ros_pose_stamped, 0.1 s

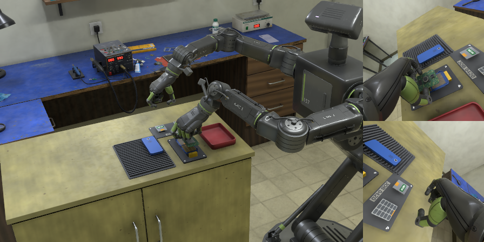R 573 -354 65, 1 0 -100, 100 -2 1, 25, tips 16 19 106, 16 74 108, 6 44 74, -10 40 66, -22 39 60. L 572 -112 52, 0 -22 -97, -100 3 0, 24, tips 17 -20 107, 17 -73 108, 6 -45 63, -10 -43 56, -22 -41 51. Base. Camera 1102 1204 918, -32 -81 -49, -92 39 -5
right_pose: {position: {x: 0.5729, y: -0.3543, z: 0.0654}, orientation: {x: 0.713, y: 0.701, z: 0.004, w: 0.002}}
right_gripper: {position: 0.0249}
right_thumb: {thumb_x: 0.0165, thumb_y: 0.0190, thumb_z: 0.1061}
right_index: {index_x: 0.0164, index_y: 0.0742, index_z: 0.1075}
right_middle: {middle_x: 0.0064, middle_y: 0.0437, middle_z: 0.0745}
right_ring: {ring_x: -0.0096, ring_y: 0.0399, ring_z: 0.0658}
right_little: {little_x: -0.0215, little_y: 0.0388, little_z: 0.0595}
left_pose: {position: {x: 0.5718, y: -0.1115, z: 0.0519}, orientation: {x: 0.693, y: -0.712, z: 0.080, w: 0.079}}
left_gripper: {position: 0.0242}
left_thumb: {thumb_x: 0.0167, thumb_y: -0.0196, thumb_z: 0.1070}
left_index: {index_x: 0.0166, index_y: -0.0727, index_z: 0.1078}
left_middle: {middle_x: 0.0061, middle_y: -0.0449, middle_z: 0.0635}
left_ring: {ring_x: -0.0099, ring_y: -0.0433, ring_z: 0.0562}
left_little: {little_x: -0.0221, little_y: -0.0413, little_z: 0.0514}
base: {forward: 0.0000, left: 0.0000, turn_left: 0.000}

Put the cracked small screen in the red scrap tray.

right_pose: {position: {x: 0.5731, y: -0.3364, z: 0.0649}, orientation: {x: 0.713, y: 0.701, z: 0.003, w: 0.002}}
right_gripper: {position: 0.0232}
right_thumb: {thumb_x: 0.0159, thumb_y: 0.0202, thumb_z: 0.1063}
right_index: {index_x: 0.0162, index_y: 0.0725, index_z: 0.1068}
right_middle: {middle_x: 0.0064, middle_y: 0.0436, middle_z: 0.0729}
right_ring: {ring_x: -0.0097, ring_y: 0.0404, ring_z: 0.0649}
right_little: {little_x: -0.0214, little_y: 0.0393, little_z: 0.0586}
left_pose: {position: {x: 0.5737, y: -0.0621, z: 0.0572}, orientation: {x: 0.693, y: -0.712, z: 0.079, w: 0.080}}
left_gripper: {position: 0.0090}
left_thumb: {thumb_x: 0.0167, thumb_y: -0.0251, thumb_z: 0.1052}
left_index: {index_x: 0.0170, index_y: -0.0677, index_z: 0.1066}
left_middle: {middle_x: 0.0061, middle_y: -0.0449, middle_z: 0.0637}
left_ring: {ring_x: -0.0099, ring_y: -0.0422, ring_z: 0.0571}
left_little: {little_x: -0.0218, little_y: -0.0411, little_z: 0.0517}
base: {forward: 0.0000, left: -0.0001, turn_left: 0.000}
